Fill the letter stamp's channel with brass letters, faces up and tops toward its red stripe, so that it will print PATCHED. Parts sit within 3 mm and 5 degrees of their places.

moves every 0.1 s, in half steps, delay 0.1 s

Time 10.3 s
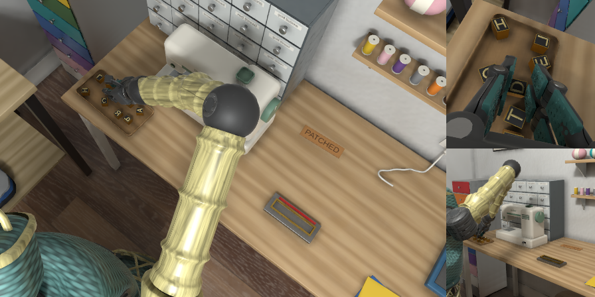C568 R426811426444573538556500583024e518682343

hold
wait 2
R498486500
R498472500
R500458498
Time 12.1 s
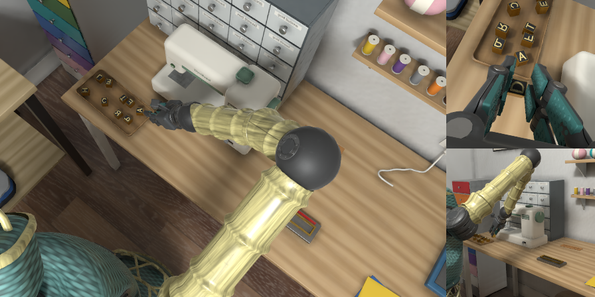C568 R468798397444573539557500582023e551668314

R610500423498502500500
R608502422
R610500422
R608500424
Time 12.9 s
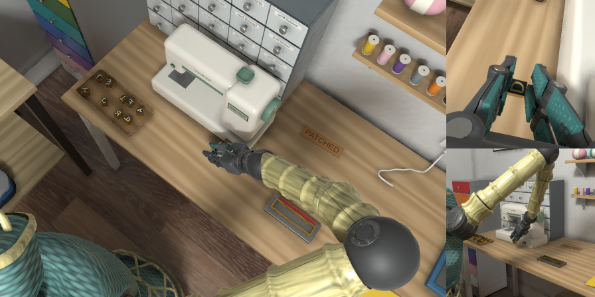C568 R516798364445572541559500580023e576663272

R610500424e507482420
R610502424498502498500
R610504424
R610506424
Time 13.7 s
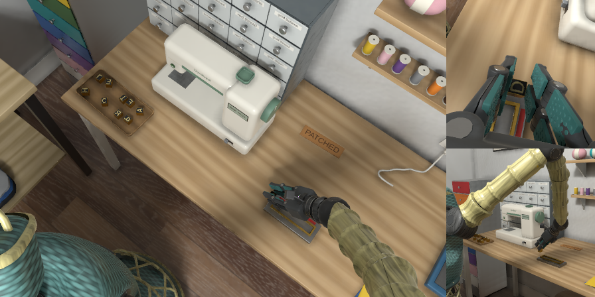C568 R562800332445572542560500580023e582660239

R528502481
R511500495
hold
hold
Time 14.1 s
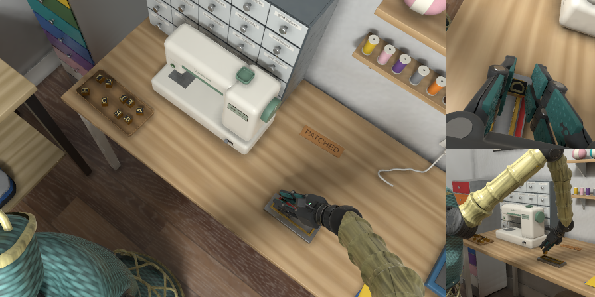C568 R568801328446573542561500579023e582661236

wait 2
R500498502
hold
R498498502
hold
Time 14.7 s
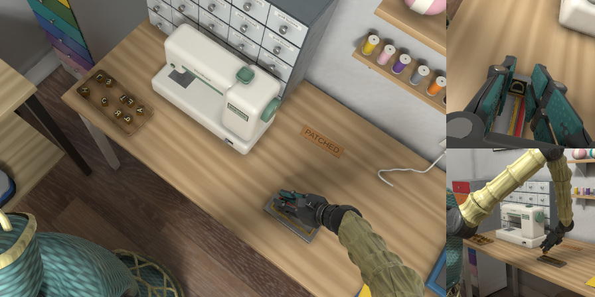C568 R568801328446573542561500579023e582661236

hold
R492502499
R488508499
R490514499
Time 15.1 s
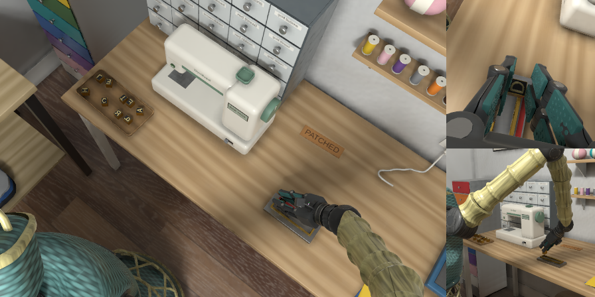C568 R567801328446573542561500579023e582661236

R496516500
R498518500
R498516500
R496512502
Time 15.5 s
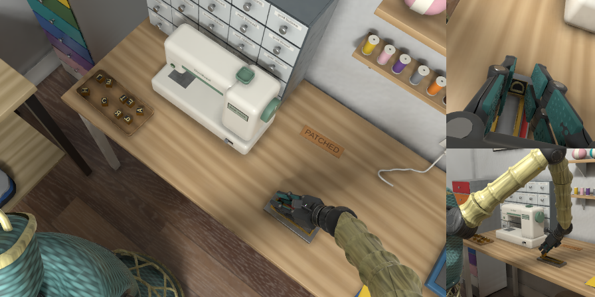C568 R566805328446573542561500579023e584663237

R496508503
R496504502
R498504502
hold
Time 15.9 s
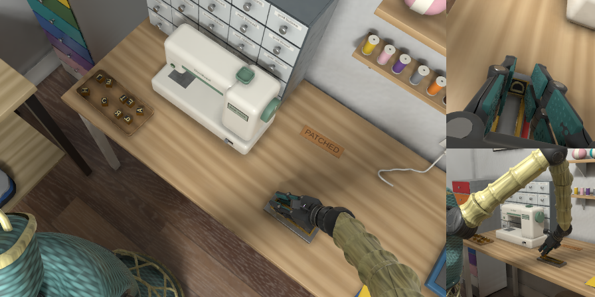C568 R566807329446573542561500579023e585665238

hold
R498500502500500502511
hold
hold
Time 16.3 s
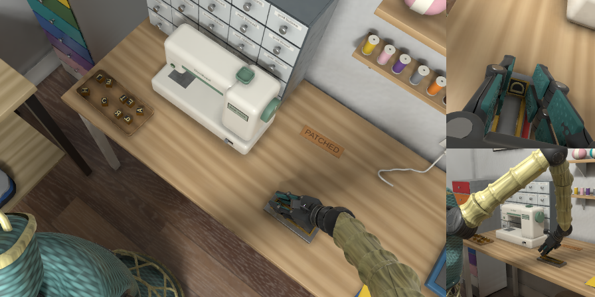C568 R566807329446573541561501579034e585665238

hold
R500500498
hold
hold
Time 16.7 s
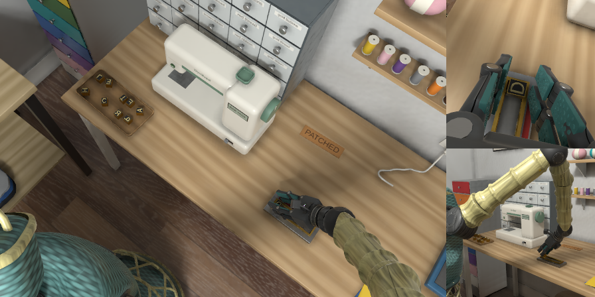C568 R566807329445573541561501579034e586665238

hold
R498492500e499498490
R498484500e495494487
R496474502500502498500e487482490
R489470509500504498500e482476496
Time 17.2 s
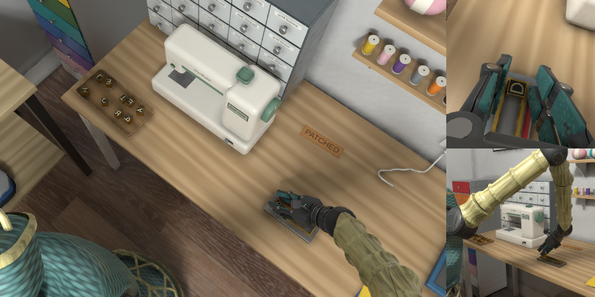C568 R566806328445573541561501579034e585665237

R467472526500514500500
R444480546498528498500
R422490563496540498500
R404496575496548498500
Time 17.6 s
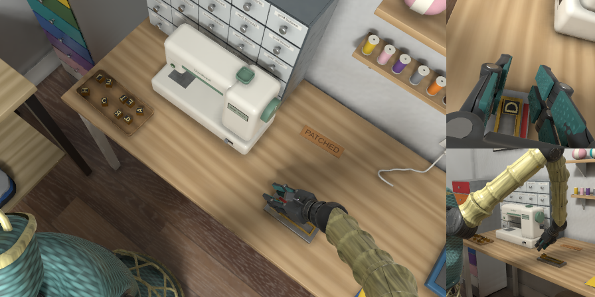C568 R559800334452574547570500572035e582660236

R398498580496552498500
R398498578494552497500
R407498571496550498500e542570551
R413498568498546498500e536572571
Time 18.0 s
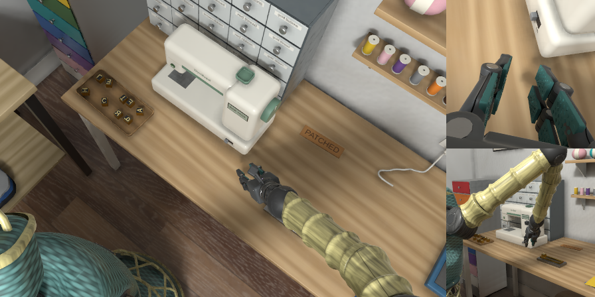C568 R538800351473577558591501542034e586666244

R415496568498546500500
R411498572496548500500
R406498577496548500500
R406498575498546502500
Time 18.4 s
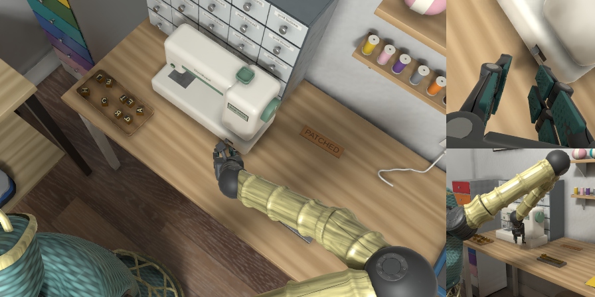C568 R519800366496580560600500507034e587676267

R409498570498544502500e444532648
R411500568498544502500e443550642
R411502570498546502500e423536640
R407500573496546502500
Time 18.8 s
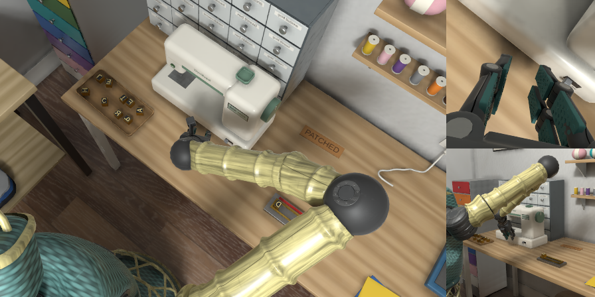C568 R499800381516582555596500472034e574682301

R402498575496548502500
R400498575498550504500
R398500576498552504500
R398500578498552504500
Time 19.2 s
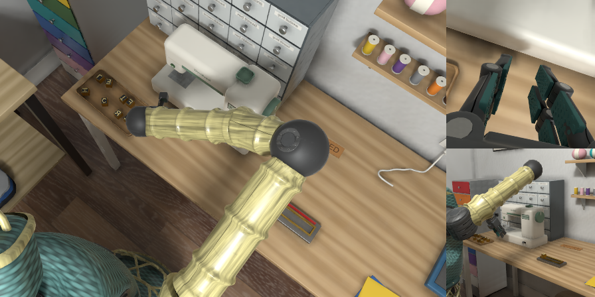C568 R478800398533584543579500439035e549685328

R396500578498552504500
R396500574497552506500
R398502574499552506500
R398506576499552506500
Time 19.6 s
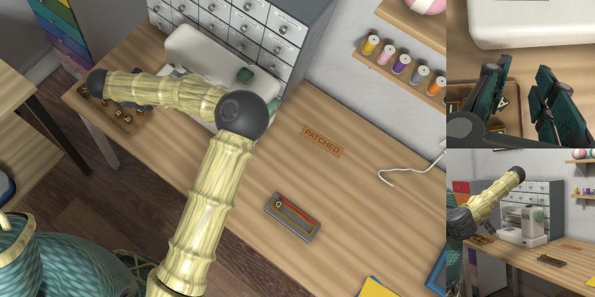C568 R455800414544586524548500412034e522693347

R396510576500552504500
R403512571502550504500
R414514562502544504500
R438512547503532504500
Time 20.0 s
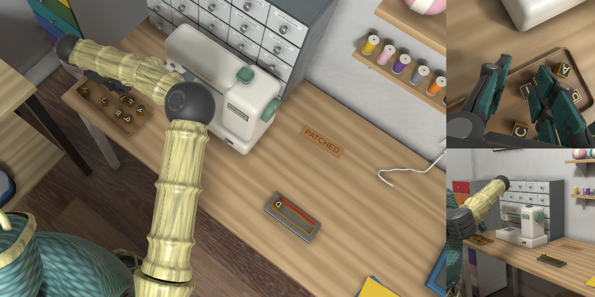C568 R432802431547588503509499400035e494707359

R462508528504518502500
R484504514502508500500
hold
hold
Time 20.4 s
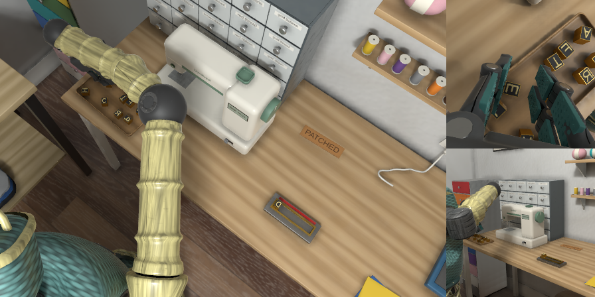C568 R422804437545589495492499400035e480715362

hold
hold
hold
R502500500
R502500498
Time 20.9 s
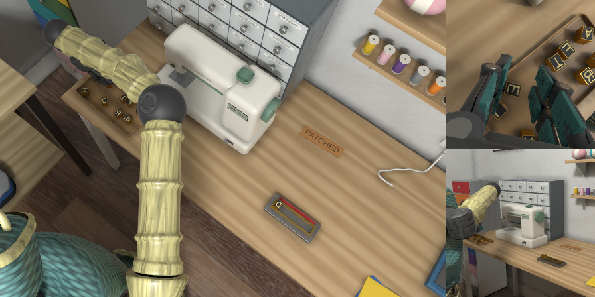C568 R422804438545589496492500400035e480715362

R502500498
hold
hold
R502510502
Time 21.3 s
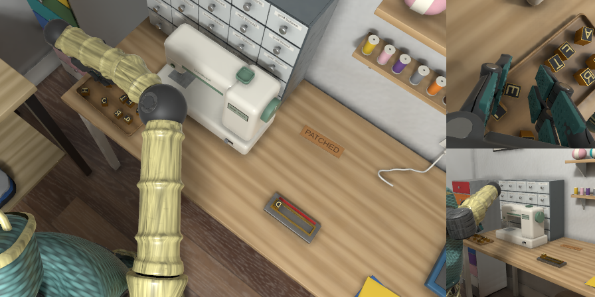C568 R422804437545589496492500400035e480715362

R503518504502500500500
R504526502
R500526500
R498522500
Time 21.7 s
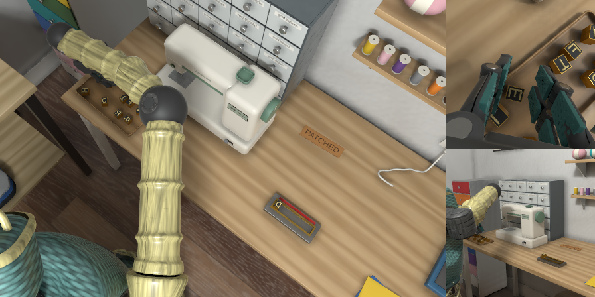C568 R423808438545589497492500400035e481717362

R498514500
R500506500
hold
R500500500500500500480
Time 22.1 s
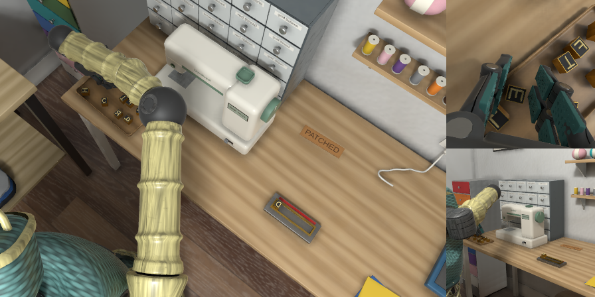C568 R423811438545589497492500400035e480719362

hold
hold
hold
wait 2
R500486500
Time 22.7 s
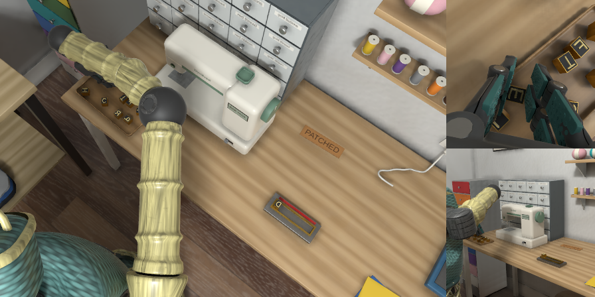C568 R423811438545589497492500400023e480719362

R500472500
R500456498
R500450496
R507454495
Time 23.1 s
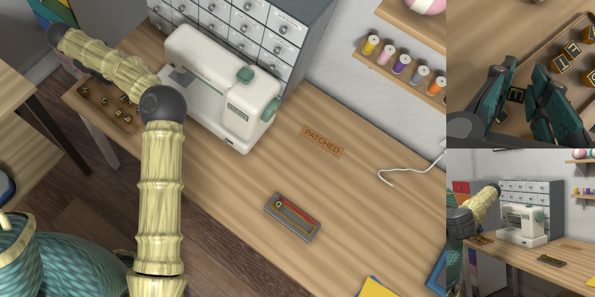C568 R423806438545589497492500400023e481716362

R518466488500502500500
R542482469500506500500
R567494446498508500500
R589500430498510502500e609472479
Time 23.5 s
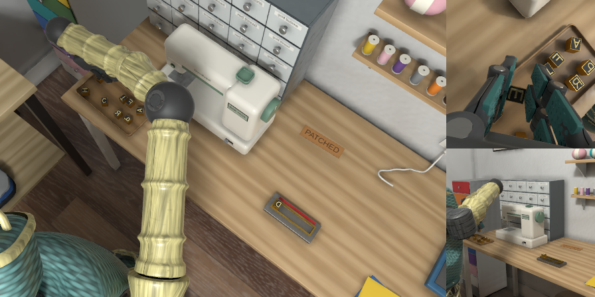C568 R427799435545589497490501400023e487709360

R600500421498512502500e620472470
R607500416498512500500
R605500416498514500500
R605498416498514500500
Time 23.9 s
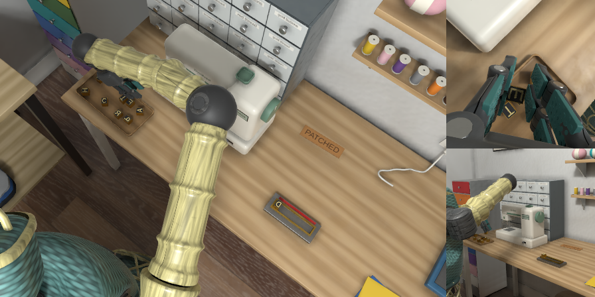C568 R449799418544589493483501401023e512702354

R609500414498514500500
R609500414498514500500e608482442
R607500416498512500500
R607502416498512500500
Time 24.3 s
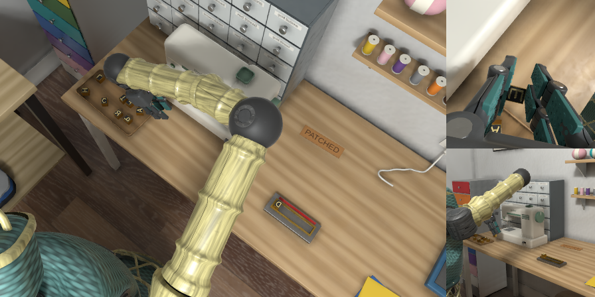C568 R472799400543589489474501404023e536695342

R605500416498514500500
R605498416498514500500e594490421
R605500416498512500500e593496416
R606502418498512500500e585494411
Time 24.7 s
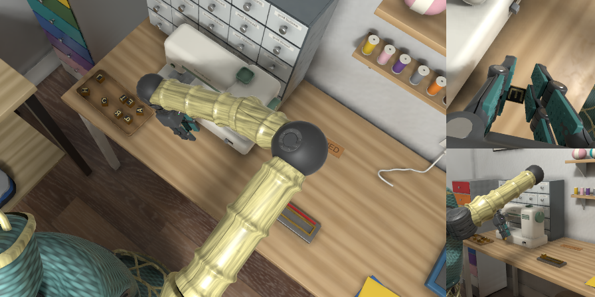C568 R496799382542590485465501406023e557692326

R604500418498512500500e582494405
R605500416498512500500e579496399
R607500416498514500500e575500392
R607502414498514500500e572506388
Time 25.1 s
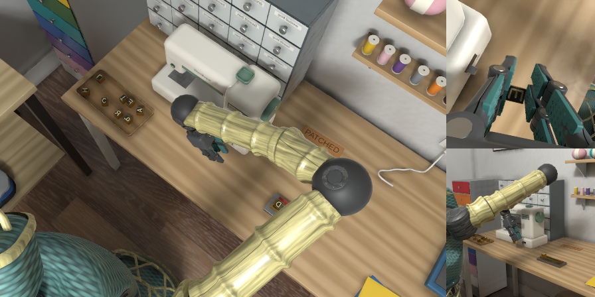C568 R519799364540590481457501410023e576690305

R607500414498512498500e569508381
R605502416498512498500e561514380
R605504416498512500500e556520372
R605506416498512500500e550524369
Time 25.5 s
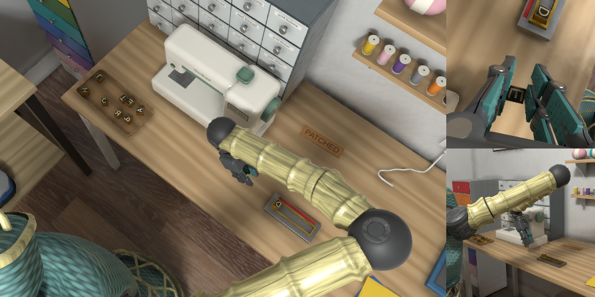C568 R542799346538590477449500414023e591692279

R604506418500512498500e542528370
R594508425500512498500e532532381
R578508437498510498500e522532402
R551506460
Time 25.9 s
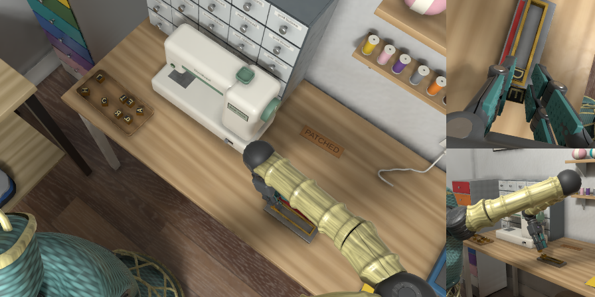C568 R564801329536590474441500419023e601699250

R527504479498504498500
hold
R502498498500500500500
hold
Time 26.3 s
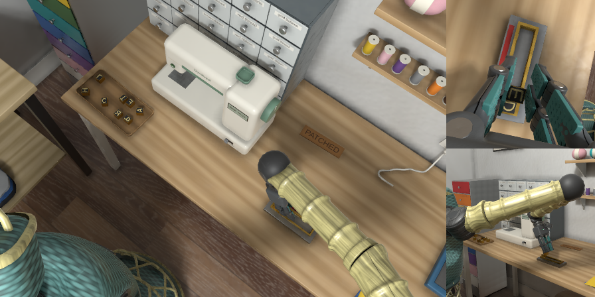C568 R572802323536589472439500421023e603702241

hold
R498500502
hold
R500500504
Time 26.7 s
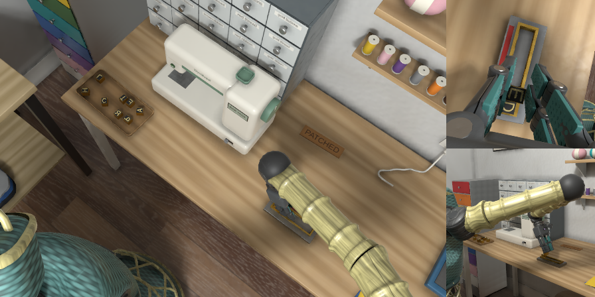C568 R572802323535589473439500421023e603702241

R502504504
R502508504
R500512504
R500516502
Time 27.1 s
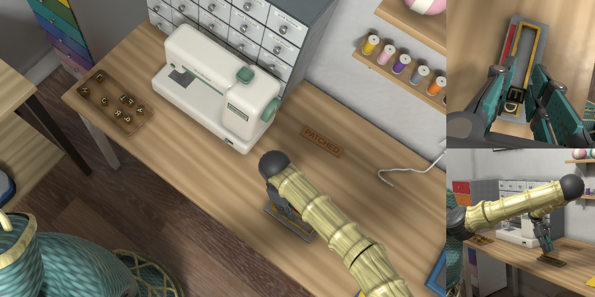C568 R573803324535589472439500421023e603702242

R498518500
R496514500
R496508503
R496506503
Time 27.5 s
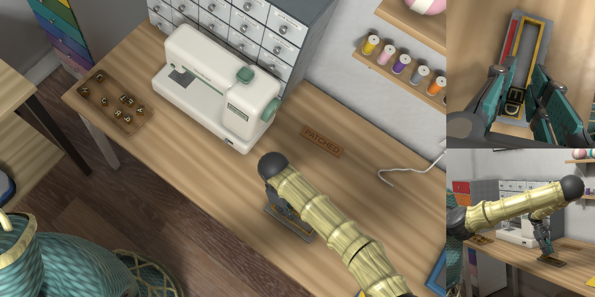C568 R572807324535589473439500421023e603703244

R498506502
R498502502500500500500
hold
R498500502
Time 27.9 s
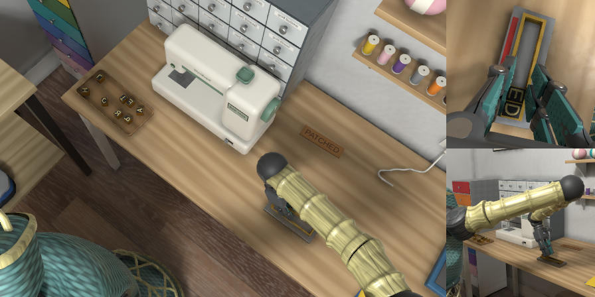C568 R572808324536589472439500421023e603703245

hold
hold
R498498500
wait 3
R498500502500500500511
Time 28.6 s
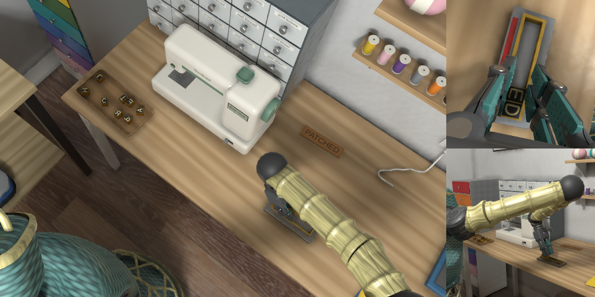C568 R572808324536589472439500421023e603703245

hold
hold
R500498500
hold
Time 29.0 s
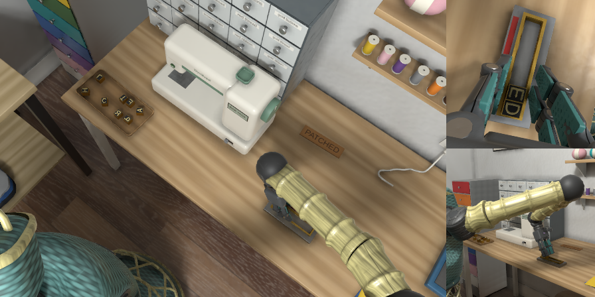C568 R572808324536589472439500421034e603703245

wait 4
R498500500
hold
R498498500
hold
hold
R498492500
R498484502
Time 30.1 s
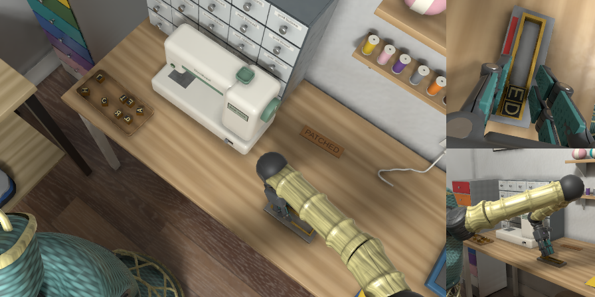C568 R572808324536589472439500421035e603703245

R496476503
R489472507500496500500
R467474520498486500500
R441478537498478498500
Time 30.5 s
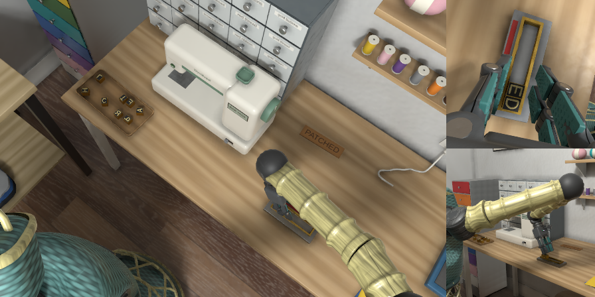C568 R571803325536589473440500420035e603701244

R416488558498468496500
R397496570498460496500e463466624
R388498573497458496500e454472633
R389498573498456496500e444474630
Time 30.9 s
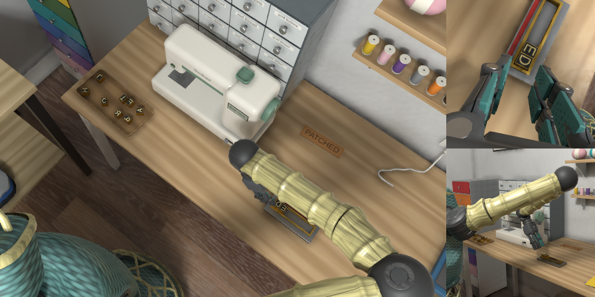C568 R554800336544588481460500408035e596693265

R386498575500456496500e436478627
R386498575500456496500e431482623
R386500575500456496500e426486616
R384500577500454496500e421490609
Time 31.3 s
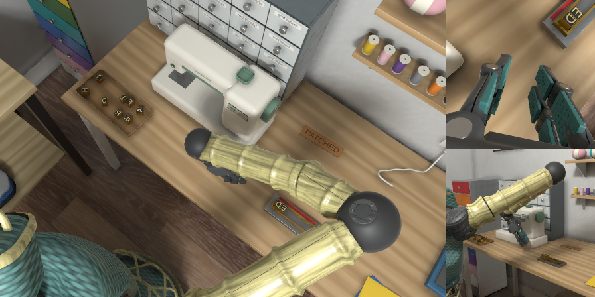C568 R529800352552585496492500400035e582688293

R384498575500454496500e420492599
R384498575502456496500e416494593
R386500575502456496500e417496585
R386500575502456496500e416500577
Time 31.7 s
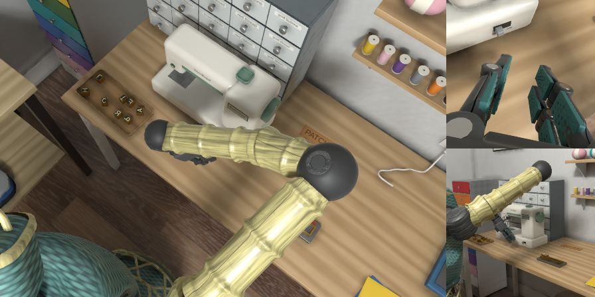C568 R503800368554583514526499403034e563686317

R385498573504456497500e417500569
R385498573504454497500e418502561
R385498573504454497500e421504555
R384498575504456497500
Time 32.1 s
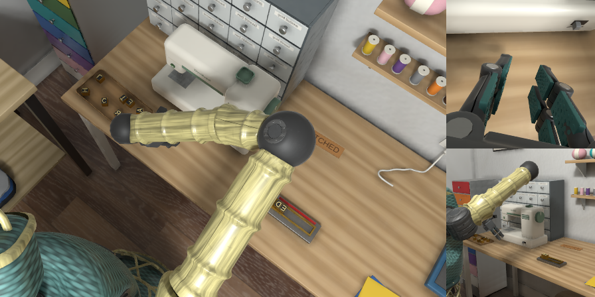C568 R478800384549581532556499417035e544686332

R385498573506456497500
R385498573506454499500
R385498573506454499500
R387498573506454499500
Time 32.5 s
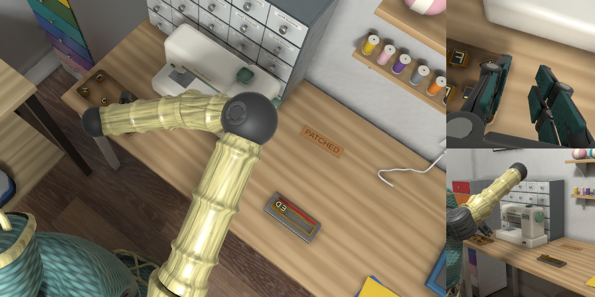C568 R452800399537579549580499440035e526687343

R385500573506454499500
R385502571506454499500
R387506571506454499500
R389510569508456501500
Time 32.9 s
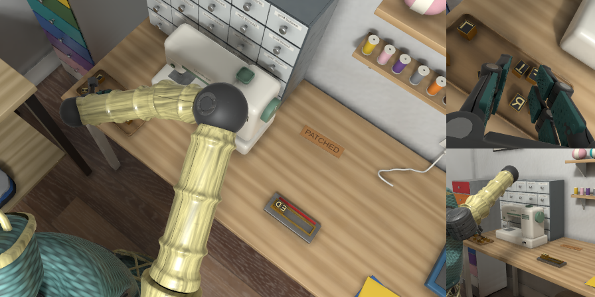C568 R426801414520576561595499470035e512691350

R400510563508460503500
R417510555506466501500
R447506536504476500500
R474504519504486502500e489508505
